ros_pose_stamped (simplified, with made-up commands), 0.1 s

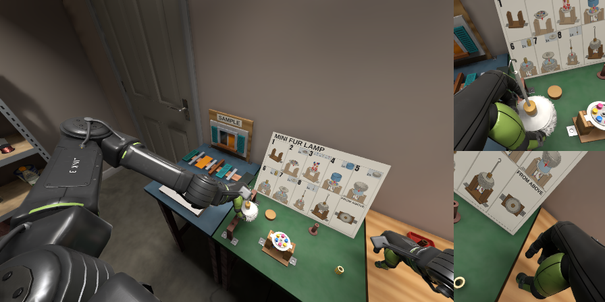R 468 -274 100, 0 0 -100, 100 -6 0, 15, tips 15 26 124, 15 68 126, 7 44 74, -10 40 66, -21 39 60. L 406 123 153, 4 -41 -91, -100 -8 -1, 32, tips 15 -13 124, 15 -77 125, 6 -44 64, -10 -42 57, -21 -41 52. Base. Camera 100 39 634, 71 36 -61, 46 -89 0
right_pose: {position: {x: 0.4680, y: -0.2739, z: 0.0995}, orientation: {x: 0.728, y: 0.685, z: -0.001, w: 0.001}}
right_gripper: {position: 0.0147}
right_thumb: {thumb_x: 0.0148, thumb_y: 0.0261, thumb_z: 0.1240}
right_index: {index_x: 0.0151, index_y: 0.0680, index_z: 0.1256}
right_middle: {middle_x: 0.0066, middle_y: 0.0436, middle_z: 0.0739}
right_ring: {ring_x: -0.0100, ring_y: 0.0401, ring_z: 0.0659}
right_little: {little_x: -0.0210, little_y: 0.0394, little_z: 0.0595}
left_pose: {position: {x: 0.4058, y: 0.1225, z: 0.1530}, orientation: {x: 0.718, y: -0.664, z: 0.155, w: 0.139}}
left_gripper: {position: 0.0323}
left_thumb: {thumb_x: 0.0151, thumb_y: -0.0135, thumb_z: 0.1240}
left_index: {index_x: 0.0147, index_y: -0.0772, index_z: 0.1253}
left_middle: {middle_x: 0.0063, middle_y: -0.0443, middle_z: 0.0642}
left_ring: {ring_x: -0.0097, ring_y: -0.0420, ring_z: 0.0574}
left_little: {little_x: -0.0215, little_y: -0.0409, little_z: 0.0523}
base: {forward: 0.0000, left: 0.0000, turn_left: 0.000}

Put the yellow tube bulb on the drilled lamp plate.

right_pose: {position: {x: 0.4420, y: -0.2329, z: 0.0924}, orientation: {x: 0.704, y: 0.710, z: -0.001, w: 0.000}}
right_thumb: {thumb_x: 0.0148, thumb_y: 0.0262, thumb_z: 0.1239}
right_index: {index_x: 0.0143, index_y: 0.0681, index_z: 0.1248}
right_middle: {middle_x: 0.0066, middle_y: 0.0437, middle_z: 0.0734}
right_ring: {ring_x: -0.0100, ring_y: 0.0402, ring_z: 0.0661}
right_little: {little_x: -0.0206, little_y: 0.0394, little_z: 0.0595}
left_pose: {position: {x: 0.4058, y: 0.1224, z: 0.1532}, orientation: {x: 0.718, y: -0.664, z: 0.155, w: 0.139}}
left_gripper: {position: 0.0168}
left_thumb: {thumb_x: 0.0153, thumb_y: -0.0206, thumb_z: 0.1233}
left_index: {index_x: 0.0155, index_y: -0.0699, index_z: 0.1245}
left_middle: {middle_x: 0.0063, middle_y: -0.0443, middle_z: 0.0646}
left_ring: {ring_x: -0.0106, ring_y: -0.0418, ring_z: 0.0577}
left_little: {little_x: -0.0211, little_y: -0.0405, little_z: 0.0526}
